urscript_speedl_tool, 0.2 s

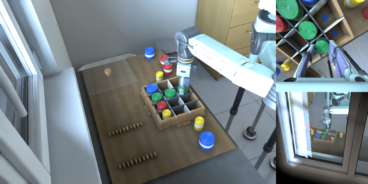R 146 702 726, 0 100 0, 32 0 95, 43. Base. Camera 781, -5 70 71, 100 7 0

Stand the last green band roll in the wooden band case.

speedl(in_tool([0.000, 0.000, 0.000, 0.00, 0.00, 0.00]), a=5)
rq_move(133)
set_base([0.000, 0.000, 0.00])
